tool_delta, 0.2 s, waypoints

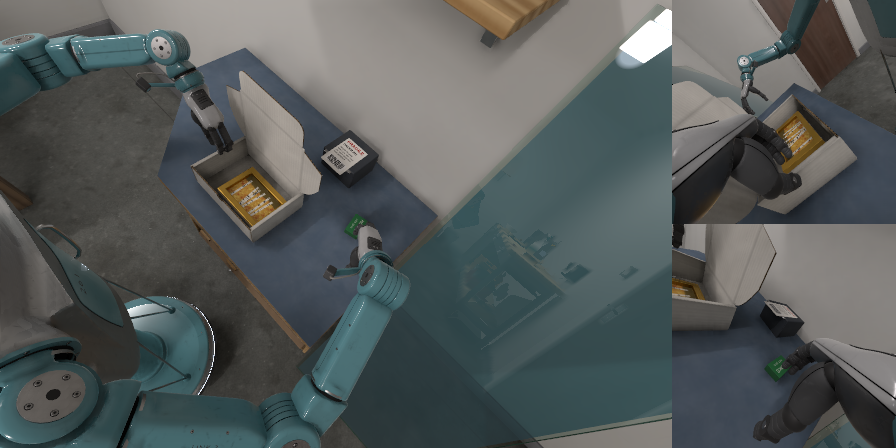R 149 666 271, -13 98 14, 28 -10 96, 83, tips 15 -2 124, 21 95 125, 4 96 125. L -205 642 529, 10 99 -10, -72 14 68, 25, tips 15 -27 124, 21 -67 125, 4 -67 125. Base. Camera 735, 14 88 45, 99 -16 0

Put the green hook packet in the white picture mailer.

R504523505502495508501t500500500m500500500 L504519480506505484504t501502500i500499500m500498500 B500500500
